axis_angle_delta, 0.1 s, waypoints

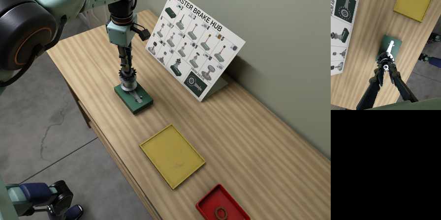R 593 190 1024, 0 1 -100, -83 -56 0, 16. Base. Camera 317 -296 1573, 40 37 -84, 77 -64 8

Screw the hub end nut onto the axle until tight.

position: 0.0 -0.1 0.0; rotation: 0.00 0.01 -1.00 15.5; gripper: 0.0
base: 0.0 0.0 0.0
